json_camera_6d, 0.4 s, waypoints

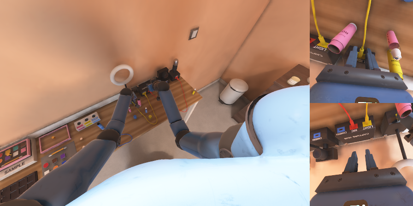R -39 -140 905, -39 -21 90, -86 43 -27, 26. L -186 -15 970, -3 20 98, -83 54 -13, 27. Base. Camera 1656, 0 -53 -85
{"right": {"position": [-0.039, -0.140, 0.905], "rotation": [0.330, 0.877, 0.350, -0.860, 0.432, -0.273], "gripper": 0.026}, "left": {"position": [-0.186, -0.015, 0.970], "rotation": [0.554, 0.819, -0.150, -0.832, 0.538, -0.131], "gripper": 0.027}, "base": [0.000, 0.000, 0.000]}

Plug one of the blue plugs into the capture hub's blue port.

{"right": {"position": [-0.044, -0.130, 0.902], "rotation": [0.273, 0.906, 0.324, -0.871, 0.375, -0.317], "gripper": 0.033}, "left": {"position": [-0.185, -0.013, 0.966], "rotation": [0.554, 0.819, -0.149, -0.832, 0.539, -0.131], "gripper": 0.027}, "base": [0.000, 0.000, 0.000]}
